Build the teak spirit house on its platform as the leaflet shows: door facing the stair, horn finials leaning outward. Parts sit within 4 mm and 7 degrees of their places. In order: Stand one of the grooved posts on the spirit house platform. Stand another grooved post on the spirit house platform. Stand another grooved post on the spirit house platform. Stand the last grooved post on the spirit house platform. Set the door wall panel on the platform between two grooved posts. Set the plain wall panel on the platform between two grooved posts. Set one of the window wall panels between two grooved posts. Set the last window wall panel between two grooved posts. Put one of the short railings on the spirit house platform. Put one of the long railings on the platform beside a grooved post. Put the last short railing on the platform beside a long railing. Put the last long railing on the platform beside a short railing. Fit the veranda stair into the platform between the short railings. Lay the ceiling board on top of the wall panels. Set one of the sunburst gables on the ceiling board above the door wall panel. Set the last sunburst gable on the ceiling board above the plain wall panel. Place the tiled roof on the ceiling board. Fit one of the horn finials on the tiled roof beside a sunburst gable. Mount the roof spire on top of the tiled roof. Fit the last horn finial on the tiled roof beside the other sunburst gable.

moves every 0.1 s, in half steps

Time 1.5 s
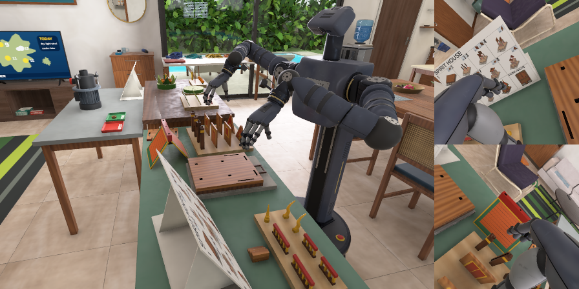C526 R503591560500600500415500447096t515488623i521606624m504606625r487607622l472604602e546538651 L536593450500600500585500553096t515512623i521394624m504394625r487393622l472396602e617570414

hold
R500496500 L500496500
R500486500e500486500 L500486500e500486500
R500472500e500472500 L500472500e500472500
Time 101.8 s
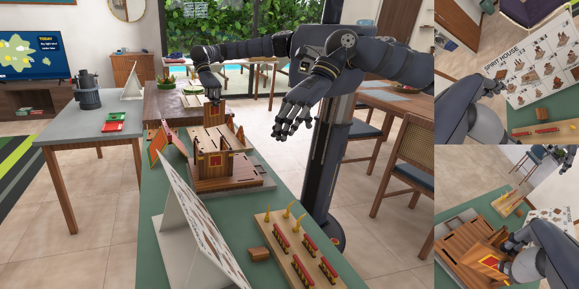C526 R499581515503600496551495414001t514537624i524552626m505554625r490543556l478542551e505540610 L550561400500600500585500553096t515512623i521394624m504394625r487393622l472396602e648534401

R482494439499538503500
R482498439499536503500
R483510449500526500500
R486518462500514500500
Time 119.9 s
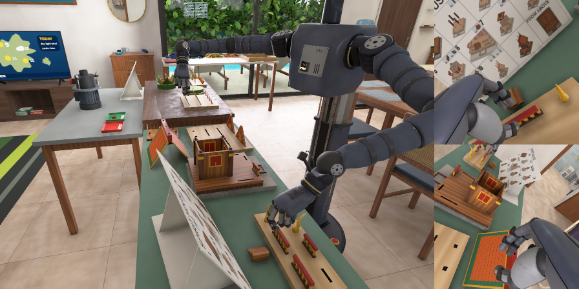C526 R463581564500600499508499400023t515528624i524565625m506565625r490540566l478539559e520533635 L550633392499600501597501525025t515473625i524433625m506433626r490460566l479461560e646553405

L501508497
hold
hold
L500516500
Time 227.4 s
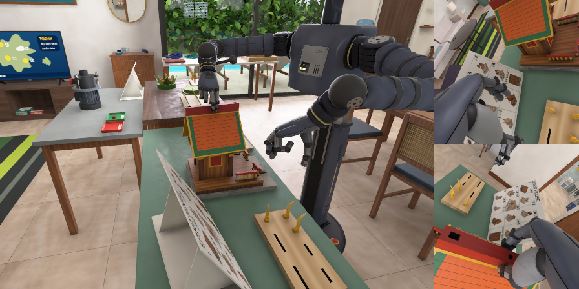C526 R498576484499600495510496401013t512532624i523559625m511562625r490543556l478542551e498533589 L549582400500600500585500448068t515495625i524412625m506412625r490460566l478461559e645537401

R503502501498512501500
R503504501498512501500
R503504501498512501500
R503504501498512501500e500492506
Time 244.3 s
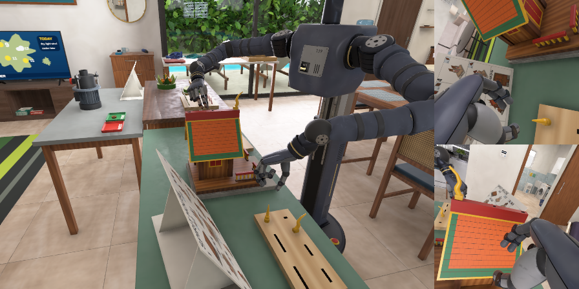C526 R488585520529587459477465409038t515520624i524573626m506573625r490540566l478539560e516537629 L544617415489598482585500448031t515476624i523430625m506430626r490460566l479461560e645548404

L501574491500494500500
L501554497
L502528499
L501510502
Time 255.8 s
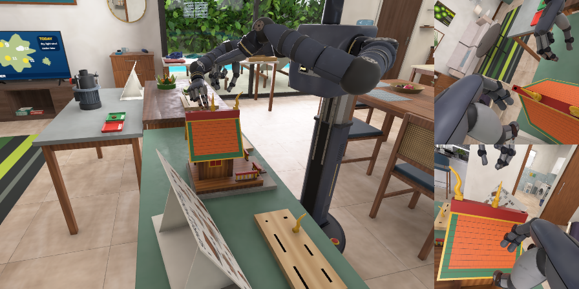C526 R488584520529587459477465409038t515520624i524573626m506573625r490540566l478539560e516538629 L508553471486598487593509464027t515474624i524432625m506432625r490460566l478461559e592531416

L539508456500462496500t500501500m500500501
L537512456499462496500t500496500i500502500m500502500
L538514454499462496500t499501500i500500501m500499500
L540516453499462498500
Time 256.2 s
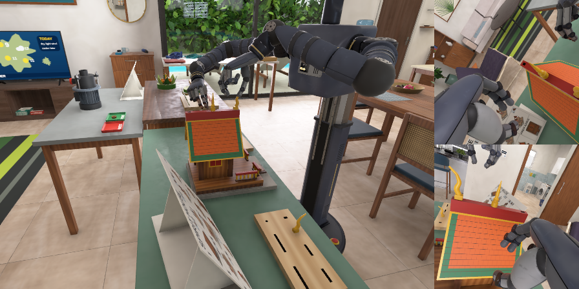C526 R488585520529587459477465409038t515520624i524573626m506573625r490540566l478539560e516538629 L516555461492598484599507492024t515472624i524433626m506433625r490460566l478461559e598531412

L538516454499462498500i500499500m500499500
L538518454499462496500
L536518454500462496500
L537520456500462496500
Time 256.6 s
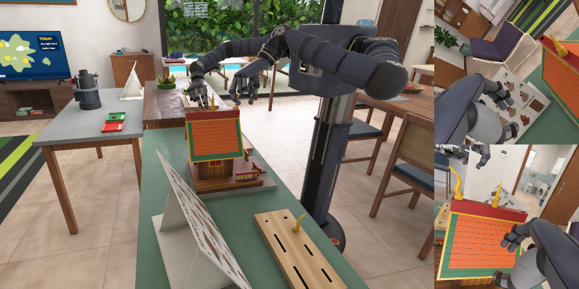C526 R488585520529587459477465409038t515520624i524573626m506573625r490540566l478539560e516538629 L525559451499599483598505520027t515474624i524432625m506432625r490460566l478461559e604532409

L537524456499462496500
L538526454499462496500
L539526456499464496500e523500492
L537526456499464496500
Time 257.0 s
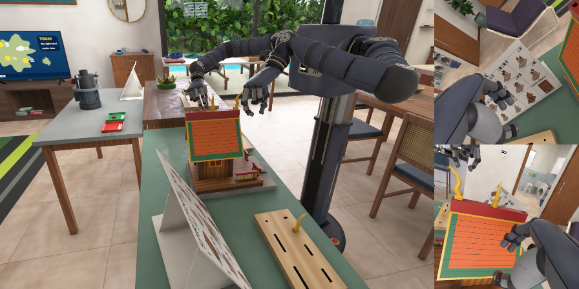C526 R488585520529587459477465409038t515520624i524573626m506573625r490540566l478539560e516538629 L533565442506598483589503546027t515474624i524432625m506432625r490460566l478461559e609534406

L535528457499462498500
L536532454499462498500
L537532456499462496500
L537532456499462496500
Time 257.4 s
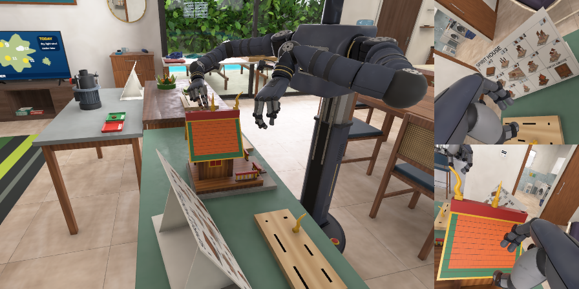C526 R488585520529587459477465409038t515520624i524573626m506573625r490540566l478539560e516538629 L541571432512598485572502569027t515474624i524432625m506432625r490460566l478461559e614536405

L535536457500462496500
L535538457499462496500e519498495
L535540457499462498500e519492495
L533542458499462498500e518496496
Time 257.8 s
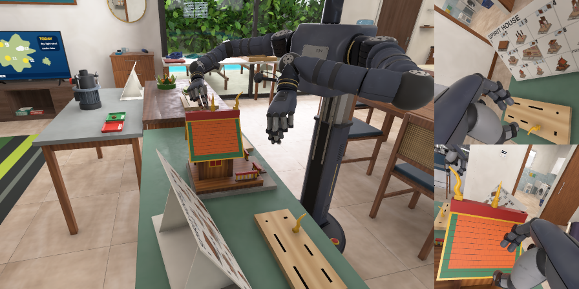C526 R488585520529587459477465409038t515520624i524573626m506573625r490540566l478539560e516537629 L549580423517598489550501586027t515474624i524432625m506432625r490460566l478461559e619537404

L534546460500462496500e517494494
L532546460499462496500e512502498
L532548458499462498500e515514499
L532554460499462498500e511522502
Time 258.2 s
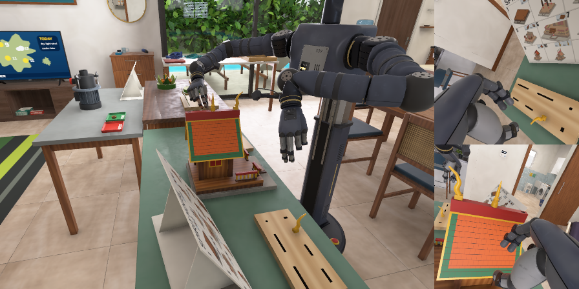C526 R488585520529587459477465409038t515520624i524573626m506573625r490540566l478539560e516537629 L556590415521598495524500597027t515474624i524432625m506432625r490460566l478461559e622538403

L531558463499462498500e511526502
L530562465499462498500e508526504
L528566466499462496500e504528505
L525574469499464496500e500530506
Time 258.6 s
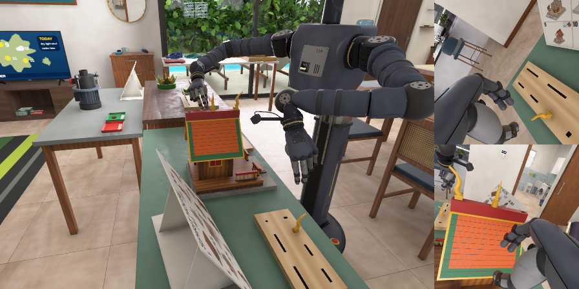C526 R488584520529587459477465409038t515520624i524573626m506573625r490540566l478539560e516537629 L562604407524597501496500600027t515474624i524432625m506432625r490460566l478461559e624544404

L524582472499466498500
L520588478499472498500
L513586484500480500500
L509572490500488500500
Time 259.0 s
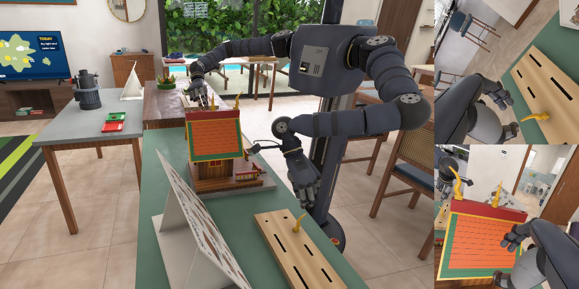C526 R488585520529587459477465409038t515520624i524573626m506573625r490540566l478539560e516538629 L566622403525597505477500597027t515474624i524432625m506432625r490460566l478461559e623552406

L505554496500494500500
L502528499
L500508500
hold
L500500500
hold
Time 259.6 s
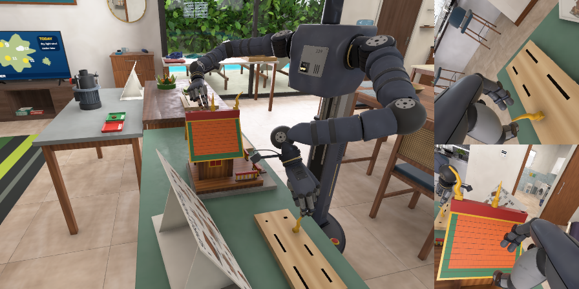C526 R488585520529587459477465409038t515520624i524573626m506573625r490540566l478539560e516538629 L566627403525597506476500597027t515474624i524432625m506432625r490460566l478461559e623555408

hold
L500516500
L500536500
L500550500e489516510
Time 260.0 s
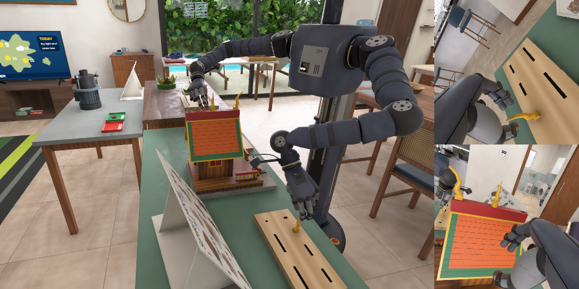C526 R488584520529587459477465409038t515520624i524573626m506573625r490540566l478539560e516538629 L566632403525597506476500597027t515474624i524432625m506432625r490460566l478461559e622557408

L500556500e487518511
L500552500e487518511
L500542500
L500530500
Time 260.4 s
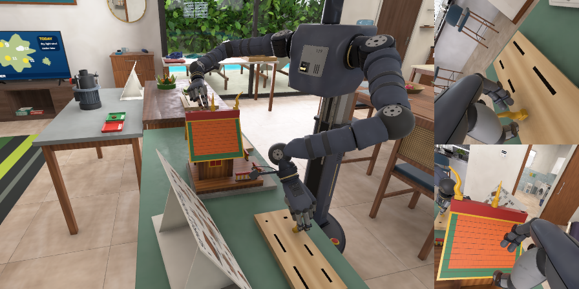C526 R488585520529587459477465409038t515520624i524573626m506573625r490540566l478539560e516537629 L566642403525597506476500597027t515474624i524432625m506432625r490460566l478461559e620560411

L501522502
L500512500
hold
hold
Lt500497500i500504500m500504500
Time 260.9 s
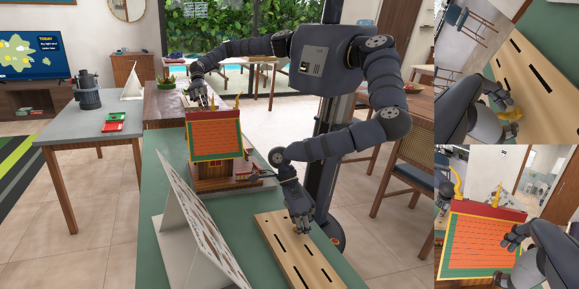C526 R488585520529587459477465409038t515520624i524573626m506573625r490540566l478539560e516537629 L566645403525597506476500597027t515474624i524432625m506432625r490460566l478461559e619562412

Lt500496500i500505500m500505500
Li500505500m500505500
Lt500496500i500505500m500505500
Li500505500m500505500
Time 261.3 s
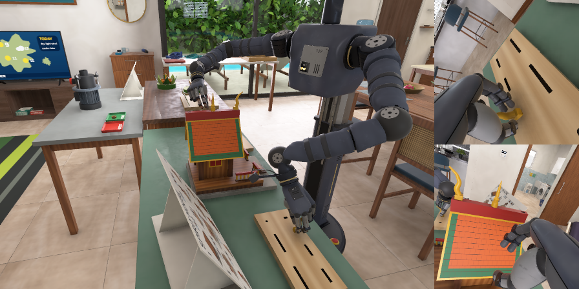C526 R488585520529587459477465409038t515520624i524573626m506573625r490540566l478539560e516537629 L566645403525597506476500597017t515470624i524438625m506438625r490460566l478461559e619562412

Lt500497500i500505500m500505500
Lt500497500i500505500m500505500
Lt500496500i500505500m500505500
Li500500499m500506500
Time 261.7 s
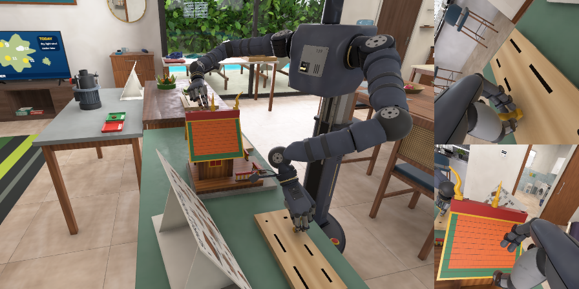C526 R488585520529587459477465409038t515520624i524573626m506573625r490540566l478539560e516537629 L566645403525597506476500597010t515467624i524442626m506443626r490460566l478461559e619562412

Lt500497499i499502499m500502499
Lt501491497i499504498m500503497r500499498l501499498
Lt501486495i499507498m499505496r500500497
L500498500l501499497
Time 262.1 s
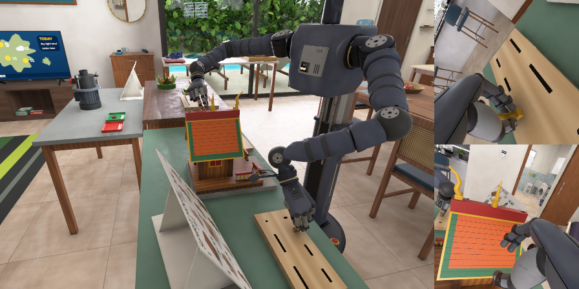C526 R488585520529587459477465409038t515520624i524573626m506573625r490540566l478539560e516537629 L566645403525597506476500597007t515465624i524444625m506444625r490459564l479461558e619562412

L500486500t501487496i499506498m499508497r500500497
L500468500i499504499m500508496r500500497l501500498
L499448503500502500500l500500498
L495432504500504500500t500488496r500500497l500500498
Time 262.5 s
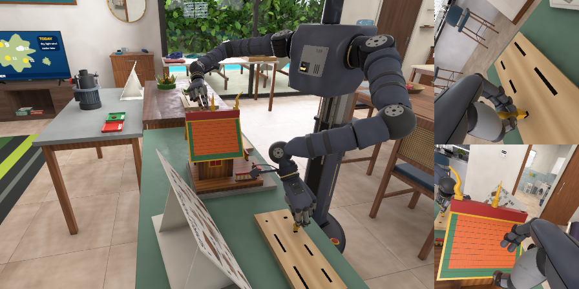C526 R488585520529587459477465409038t515520624i524573626m506573625r490540566l478539560e516537629 L566640403524597506476501597005t516465624i523446625m506444626r490460561l479460556e620559410

L489416510500514500500
L479408518500524500500r500499497l500499498e504456482
L474416522499532498500
L472430523499536498500
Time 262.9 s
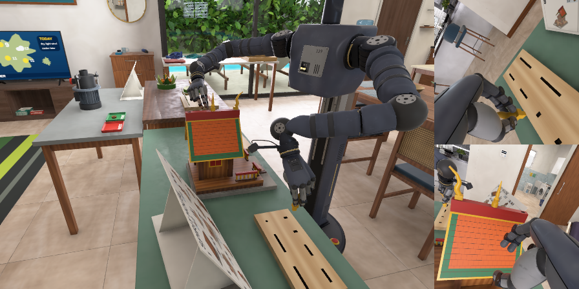C526 R488585520529587459477465409038t515520624i524573626m506573625r490540566l478539560e516538629 L563622406525597502489501599004t516465624i523446625m506444625r490459558l479460553e622551406

L473442525500538500500i500503499r500499498l500499498
L471446526500540500500
L469452526502540499500
L467454527502538499500t499488496r499498499
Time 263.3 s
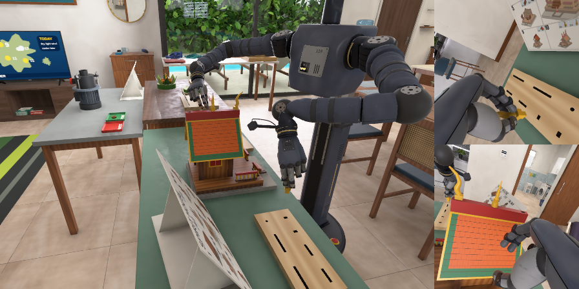C526 R488584520529587459477465409038t515520624i524573626m506573625r490540566l478539560e516537629 L556609411525597494521501598004t516465624i524446625m506444625r490458556l478458551e621546405

L466456530500538500500
L467458531500540500500e490476497
L466462530500540500500e490474497
L468464529500538500500e492474496
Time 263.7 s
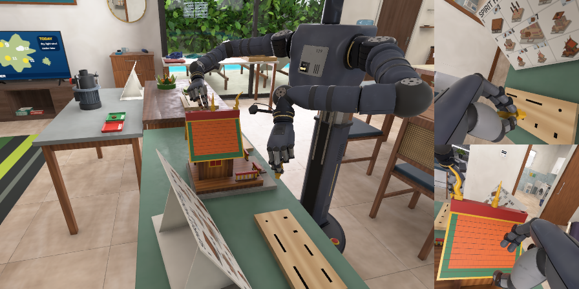C526 R488584520529587459477465409038t515520624i524573626m506573625r490540566l478539560e516537629 L548600417522597487548501588004t515465624i524447625m507443625r490457556l478458551e619541404

L466464530500538500500
L464466530500540500500
L465468532500540500500
L465468532500538500500
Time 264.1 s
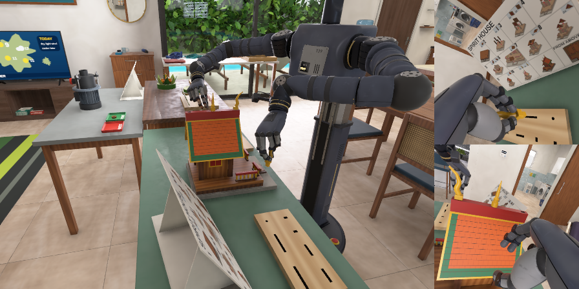C526 R488585520529587459477465409038t515520624i524573626m506573625r490540566l478539560e516537629 L541592424518597481571501570004t515465624i524447625m507443625r490457556l478458551e617537404

L464468530501538502500
L464470530503540501500
L465472532500540500500
L465474532500538500500i499501500m499509496
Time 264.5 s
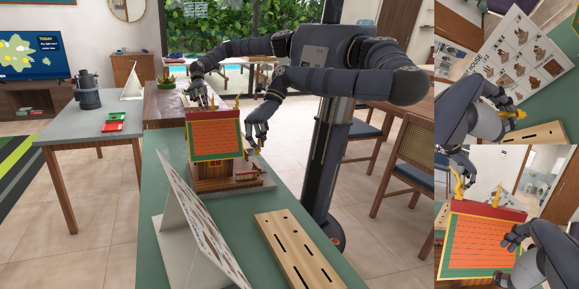C526 R488584520529587459477465409038t515520624i524573626m506573625r490540566l478539560e516537629 L533586430512597477588501547004t515465624i524447625m507443625r490457556l478458551e615534405

L462474531500538500500e486484503
L462474531501538502500e488480502
L462476531501540502500
L465476532502540499500
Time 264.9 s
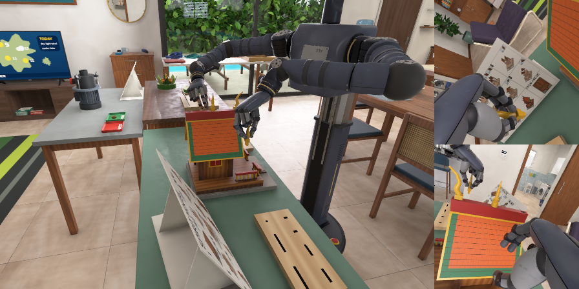C526 R488585520529587459477465409038t515520624i524573626m506573625r490540566l478539560e516537629 L526581436505597474597501523004t515464624i523446625m506443626r490457556l478458551e612531405

L465476532502538499500
L462478531501538502500
L462480531501540502500
L463480533500540500500
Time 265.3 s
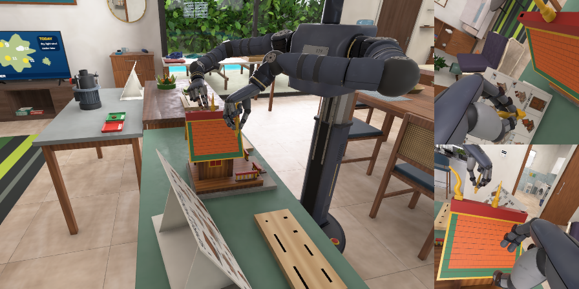C526 R488585520529587459477465409038t515520624i524573626m506573625r490540566l478539560e516537629 L518576443498597474600501494004t515464624i523446625m506443626r490457556l478458551e608529407

L465480532500538500500
L462480531500538500500
L462480531500538500500
L462482531501540502500
